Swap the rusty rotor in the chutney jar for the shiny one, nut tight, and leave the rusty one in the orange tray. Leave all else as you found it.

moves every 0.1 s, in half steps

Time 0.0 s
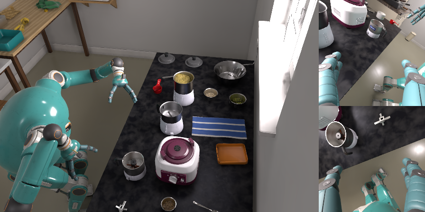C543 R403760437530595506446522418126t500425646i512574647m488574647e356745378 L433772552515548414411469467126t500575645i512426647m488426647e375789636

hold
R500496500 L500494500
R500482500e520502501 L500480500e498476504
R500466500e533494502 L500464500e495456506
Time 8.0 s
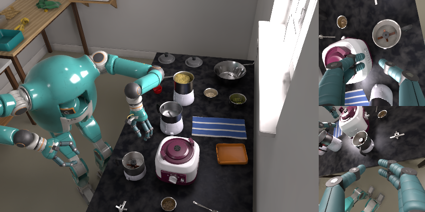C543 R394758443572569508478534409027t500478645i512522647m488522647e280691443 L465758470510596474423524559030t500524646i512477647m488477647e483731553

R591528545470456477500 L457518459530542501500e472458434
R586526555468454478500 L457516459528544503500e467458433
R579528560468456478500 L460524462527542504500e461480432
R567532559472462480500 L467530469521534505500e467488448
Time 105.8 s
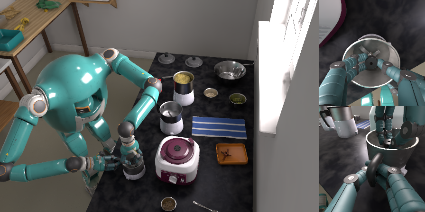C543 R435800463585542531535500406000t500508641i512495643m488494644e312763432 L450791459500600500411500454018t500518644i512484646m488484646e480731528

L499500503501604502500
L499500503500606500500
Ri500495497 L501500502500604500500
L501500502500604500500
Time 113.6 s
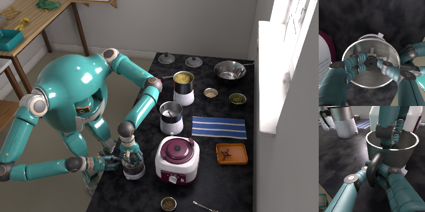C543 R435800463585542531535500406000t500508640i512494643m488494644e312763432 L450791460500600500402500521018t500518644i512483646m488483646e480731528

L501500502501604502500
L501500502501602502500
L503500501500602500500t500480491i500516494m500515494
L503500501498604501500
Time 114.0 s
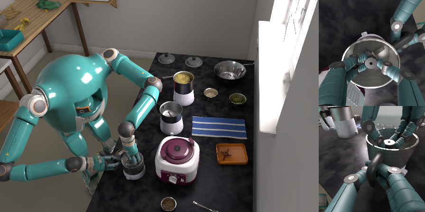C543 R435800463585542531535500406000t500508641i512495643m488494644e312763432 L450791460500600500445500583018t500518644i512483646m488483646e480730528

L502500499498604501500
L502500499500604500500
Rt500507496i500494497 L502500499500596500500
Rt500508495 L502500499500560500500
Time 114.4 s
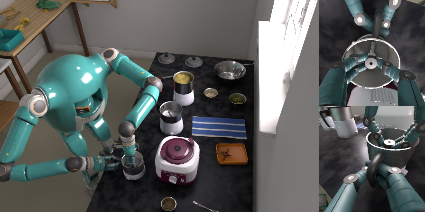C543 R435800463585542531535500406000t500508641i512495643m488494644e313763432 L451791460500600500513500599018t500518644i512483646m488483646e480730529

Ri500493496m500492495 L502500499500522500500
Rt500509494m500491495
Rt500509493i500492495
Rt500510493i500491495m500490494 Lt500485494i500512496m500511496
Rm500489494 L500500500500498500500t500495498i500504499m500504499
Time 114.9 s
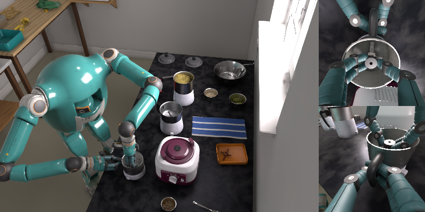C543 R435800463585542531535500406000t500509640i512494643m488494643e313763432 L451791460500600500517500599018t500518644i512483646m488483646e480730529

Rt500511493m500489493 Lt500501500i500499500m500499500
Ri500490494 L500500500500496500500t500502500i500498500m500498500
Rt500512492m500488493 Lt500503500i500497500m500497500
Rt500513491 L500500500500494500500i500497500m500497500
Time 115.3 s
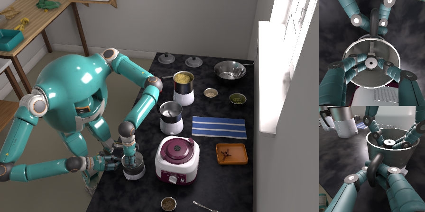C543 R435800463585542531535500406000t500509640i512494643m488493643e312763432 L451791460500600500515500599023t500521645i512481646m488481646e480730529

Ri500489494m500488493 L500500500500482500500
Rt500508495i500493496m500491495 L500498500500448500500t500501500i500498500m500498500
Rt500505497i500495498m500494497 L500496500500414500500t500502500i500498500m500498500
Ri500495497 L498498501500398500500i500498500
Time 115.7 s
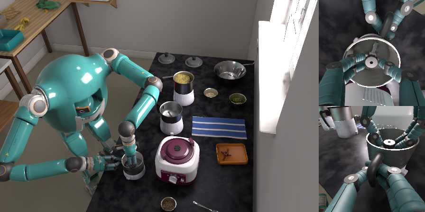C543 R435800463585542531535500406000t500508641i512494643m488494644e312763432 L451791460500600500478500598028t500523645i512478646m488478646e481730529

Rt500506496 L498500501502394499500
L500500500502394499500
Rt500507495 L499500498500394500500
Rt500507496 L499500498500392500500t500501501m500499501
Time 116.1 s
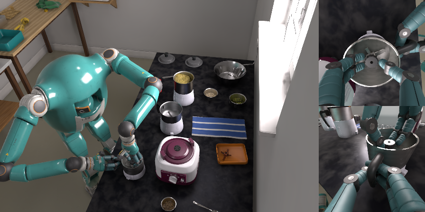C543 R435800463585542531535500406000t500508641i512494643m488494644e312763432 L451791460500600500415500553030t500524645i512477646m488477646e480730528

Rt500506496 L499500498500392500500
L502500499500394500500
Rm500493496 L502500499500394500500
L502500499502394499500
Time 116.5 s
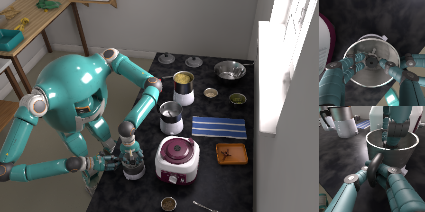C543 R435800463585542531535500406000t500508640i512494643m488494644e312763432 L451791459500600500403500476031t500525646i512477646m488476647e480731528

L502502499502394499500
L502500499499394498500
L500500500499394498500
L500500500500392500500
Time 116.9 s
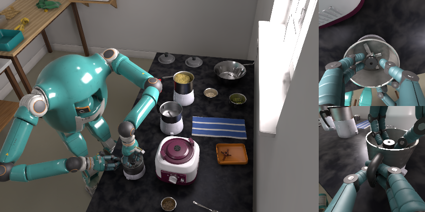C543 R435800463585542531535500406000t500508640i512494643m488494644e312763432 L451791459500600500449500414031t500525646i512477646m488476647e480731528

L502500499500394500500
L502500499500394500500
L500500500500394500500
L501500502502394499500
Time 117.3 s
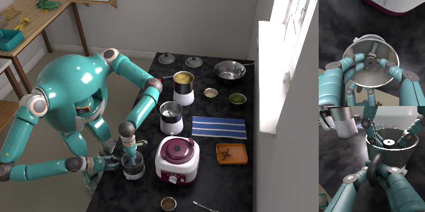C543 R435800463585542531535500406000t500508641i512494643m488494644e312763432 L451791459500600499526500404031t500525646i512477646m488476647e480732529

L501500502502392499500
L501500502500392500500
L501500502500394500500
L501500502500394500500
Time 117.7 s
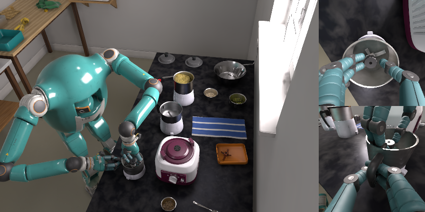C543 R435800463585542531535500406000t500508640i512494643m488494644e312763432 L451791459500600500587500451031t500525646i512477646m488476647e480733529

L500500500500392500500
L500500500500394500500
L500500500502400499500
L501500502502438499500
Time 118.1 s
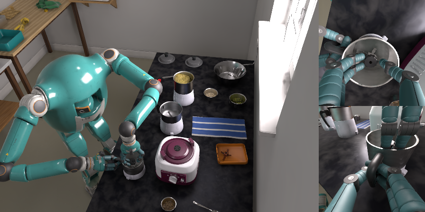C543 R435800463585542531535500406000t500508640i512494643m488494644e312763432 L451791460500600500596500527031t500525646i512477646m488476647e480734529

L500500500500478500500
hold
hold
L498502501500502500500t500495500i500503501m500505500
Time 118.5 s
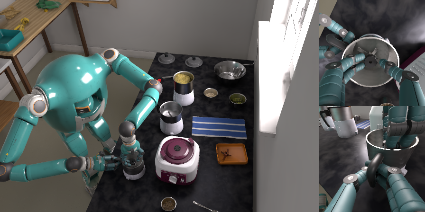C543 R435800463585542531535500406000t500508641i512494643m488494644e312763432 L451791460500600500593500537031t500525646i512477646m488477647e480735529

Lt500494500i500504501m500506500
L499502503500504500500t500494500i500505500m500506500
L499500503500504500500t500494500i500506500m500506500
L500500500500506500500t500493498i500506498m500506498
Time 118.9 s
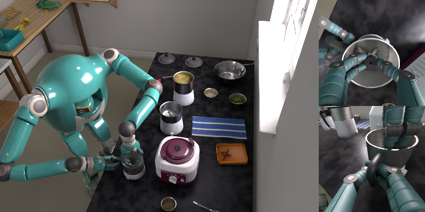C543 R435800463585542531535500406000t500508640i512494643m488494644e312763432 L451791460500600500594500534021t500519646i512481647m488482648e480735529

L500500500500510500500t500481491i500515494m500515493
L500502500500526500500t500471484i500523490m500523489
L500500500500546500500t500477488i500518492m500518492
L499498498500570500500t500483492i500513495m500514495
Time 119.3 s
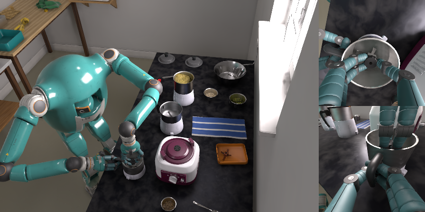C543 R435800463585542531535500406000t500508640i512494643m488494644e312763432 L451791460500600500600500509017t500517645i512482646m488483646e480734529

L499500498500590500500
L499500498500598500500t500481491i500514494m500515494
L499500498500602500500t500480491i500515494
L499500498500602500500m500516494
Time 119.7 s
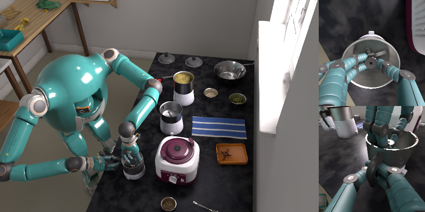C543 R435800463585542531535500406000t500508640i512494643m488494644e312763432 L451791459500600500580500440018t500518645i512483646m488483646e480733529

L499500498498602501500t500479490
L499500498499602503500
L499500498500602500500
L499500498500602500500
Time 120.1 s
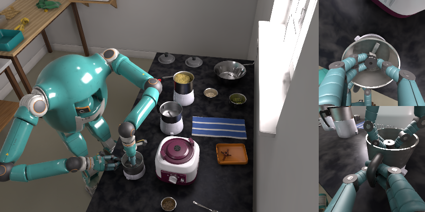C543 R435800463585542531535500406000t500508641i512494643m488494644e312763432 L451791459500600500516500401018t500517645i512482646m488483646e480732528

L497500499500602500500
L498500501500602500500
Rt500487505i500510504m500510503 L498500501500600500500
Rt500506496i500495497m500494496 L500500500498600501500
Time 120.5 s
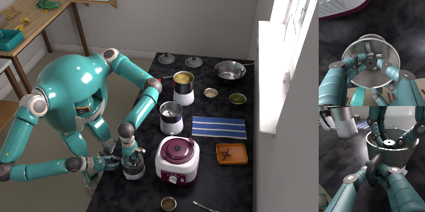C543 R435800463585542531535500406000t500507640i512495643m488495644e312763432 L450792459500600500444500417018t500517645i512482646m488483646e480732528

Rt500488505i500509503m500509503 L500500500498602501500
L500500500500602500500
L500500500500600500500
L500500500500600500500
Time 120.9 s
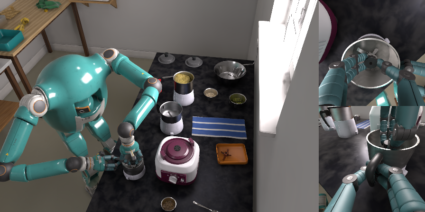C543 R435800463585542531535500406000t500506640i512496643m488495643e312763432 L450792459500600500402500478018t500517645i512482646m488483646e480731528

Ri500508504 L501500502498602501500
L501500502499602503500
Rt500518487i500483490m500483489 L501500502501602502500
Rt500523484i500481488m500479487 L501500502500602500500
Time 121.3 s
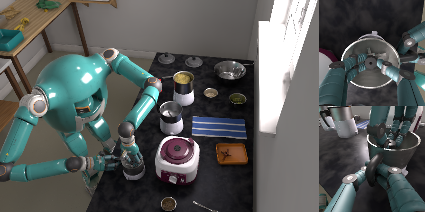C543 R435800464585542531535500406000t500508639i512493642m488493642e312763432 L450792459500600500414500551018t500517645i512482646m488483646e480730528

Rt500523484i500482488m500480487 L501500502500596500500t500476488i500519493m500519492
Rt500521484m500482488 L501500502500560500500t500473486i500522491m500521491
Rt500519485i500485490m500483489 Lt500474486m500518492
Rt500514489i500489493m500487492 Li500524490m500516493
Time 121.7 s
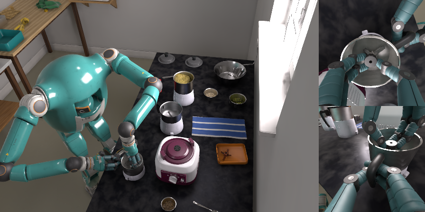C543 R435800464585542531534500406000t500510640i512493642m488492642e312763432 L451792459500600500437500578016t500516644i512480647m488486645e480730528

Rt500511493i500492496m500490495 Lt500472485i500527488m500518491
Rt500515489i500488493m500486492 L500500500500504500500t500473485
Rm500486492 L500500500500522500500
Rm500486491 L500500500501536502500
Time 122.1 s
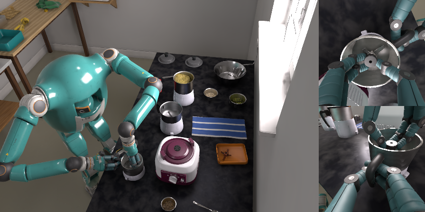C543 R435800464585542531534500406000t500509640i512493642m488492643e312763432 L451792459500600499445501584016t500516644i512480647m488487645e480730528

Rt500519486i500485490m500484489 L500500500501526502500
Rt500521483i500483488m500481487 L500500500500510500500m500518492
Rm500482487
hold
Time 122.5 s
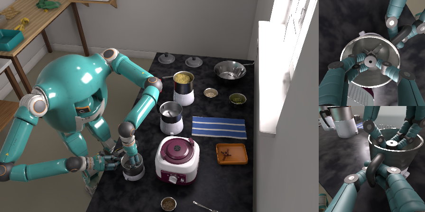C543 R435800464585542531534500406000t500510640i512492642m488492642e312763432 L451792459500600499452501588016t500516644i512480647m488487645e480730528

L499500503502506499500
L501500502502528499500
L502500499501548502500
L500500500501538502500t500473485i500529487
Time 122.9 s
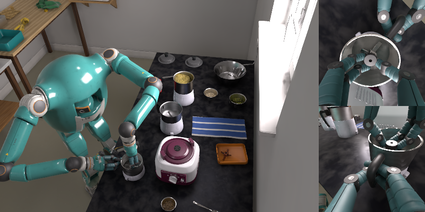C543 R435800464585542531534500406000t500510639i512492641m488491642e312763432 L451792459500600500472500596013t500515643i512479647m488491644e480730528

L497500499500516500500t500474486i500530486m500512494
Li500531486m500509496
Lt500476487
Rt500519485i500485490m500484489 Lt500482491i500524490m500506497
R492500498t500510492i500495496m500494495 Lt500494498i500509498m500502499
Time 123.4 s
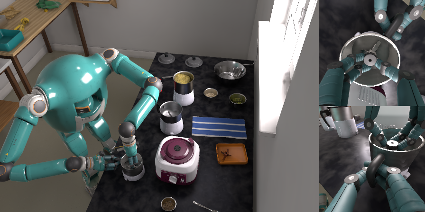C543 R435800464585542531535500406000t500510639i512492641m488491642e312763432 L451792459500600499475501597012t500514643i512478647m488492644e480730529

R482500495t500489503i500514503m500514503 L496498501t500501500i500499500m500499500
R481500496t500470507i500525504m500526504 Lt500502500i500498500m500498500
R483500500t500469507i500523504m500525504 Lt500503500i500497500m500497500
Rt500471508i500525506m500532506 L503498501t500503500i500497500m500496500
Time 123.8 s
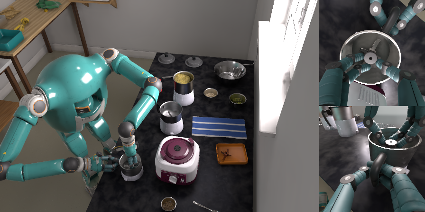C543 R431800463585542531535500406000t500503638i512499640m488500641e309760432 L451791459500600500475500597018t500517644i512475647m488490644e480730528

Rt500475507m500524506 L500496500t500502500
Rm500510502 L500496500t500503501i500501500m500492502
Rt500497499i500509502 Lt500503501i500503500m500492502
Rt500498500i500508502m500499500
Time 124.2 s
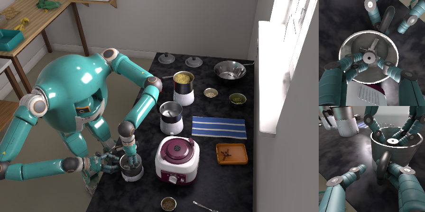C543 R431800463585542531535500406024t500479645i512517645m488522647e309760432 L451791459500600500475500597026t500521645i512473647m488483645e480729528

Ri500508502 Li500504499
Ri500508502 Li500505499
Li500506499
Ri500507502
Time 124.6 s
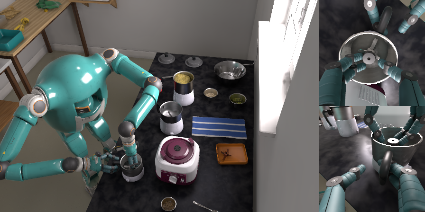C543 R431800463585542531535500406027t500477646i512521646m488522647e309760432 L451791459500600500475500597028t500522645i512474647m488480646e480729528

Li500507498
Li500507498
Li500508498
hold
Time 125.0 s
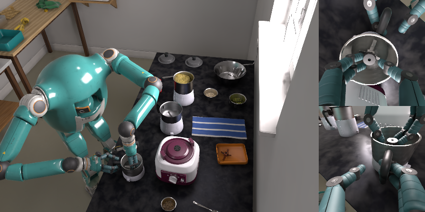C543 R431800463585542531535500406028t500477646i512523647m488522647e309760432 L451791459500600500475500597027t500522645i512475647m488480646e480729528

Li500507498
Ri500504501 Li500507498
hold
Ri500503501
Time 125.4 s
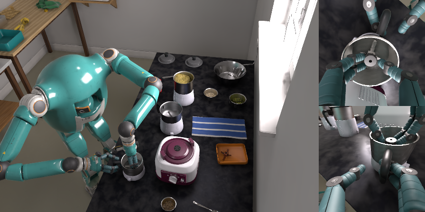C543 R431800463585542531535500406028t500477646i512523647m488522647e309760432 L451791459500600500475500597026t500522645i512478646m488480646e480729528

Li500504499
Ri500502501m500499500
R501500494 L500500500t500502500i500502499m500497500
R503500483i500502500 L499498498t500503500
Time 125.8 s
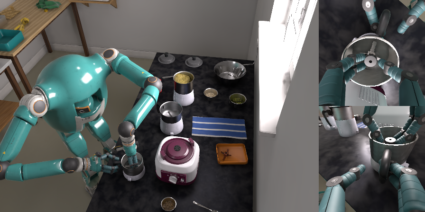C543 R431800462585542531535500406028t500477646i512522647m488522647e309760432 L451791459500600500475500597027t500523645i512479646m488479646e480729528

R499500474i500502500 L497484499i500501500m500497501
R487498470 L497464499
R469498473i500501500 L501444502498498501500i500499500
R454498475i500498500 L503426508496494501500t500501501i500497501
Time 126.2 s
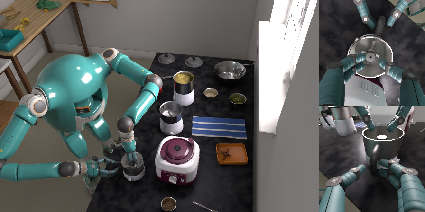C543 R427800456585542531535500406028t500477646i512524647m488521647e307754430 L451782459500600499474501597030t500525645i512479646m488476647e481726528

R450486476499500503500 L512426525486478500500
R452464472499500506500 L525438548474456501500
R459442468497500509500 L537452565466444504500
R465426463495500513500 L540460570462442509500
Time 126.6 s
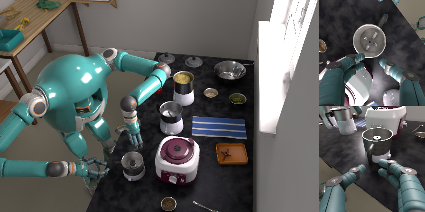C543 R417790449583547530534500406027t500477646i512522647m488521647e297744433 L457769470502598478444519581032t500525646i512477647m488476647e492720543

R473428468495500513500 L538462571460440513500
R481446476497500509500 L536464570461442517500
R490470485499500506500 L534464568461444521500
L536466567462448523500
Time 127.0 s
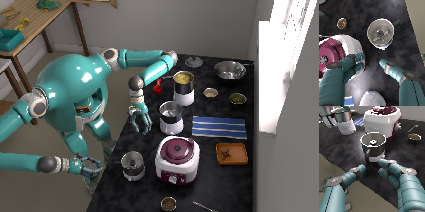C543 R413780445580553529534500406027t500477646i512522647m488521647e294730433 L465760484505587451414528542032t500525646i512477647m488476647e502719572

R501498497 L531472556467456522500
L521478541476468519500e500488592
L513488523486482512500
L506494508
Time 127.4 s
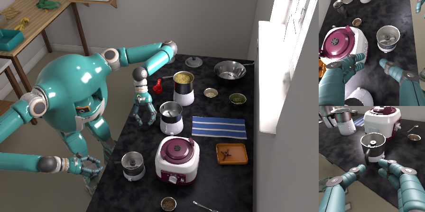C543 R413780445580553529534500406027t500477646i512522647m488521647e294729433 L469756492506579439404523519032t500525646i512477647m488476647e502718592

R500502500
hold
hold
hold
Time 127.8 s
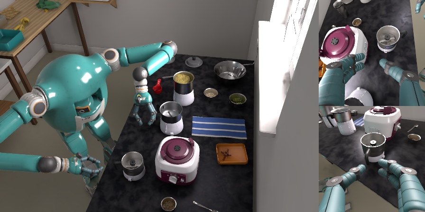C543 R413780445580553529534500406027t500477646i512522647m488521647e294730433 L469756492506579439405522519032t500525646i512477647m488476647e502718592

hold
hold
hold
hold
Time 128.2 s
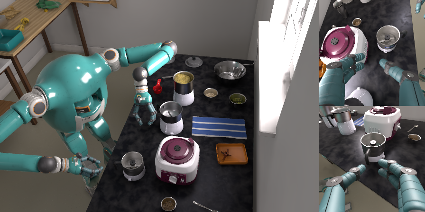C543 R413780445580553529534500406027t500477646i512522647m488521647e294730433 L469756492506579439405522520032t500525646i512477647m488476647e502718592

done
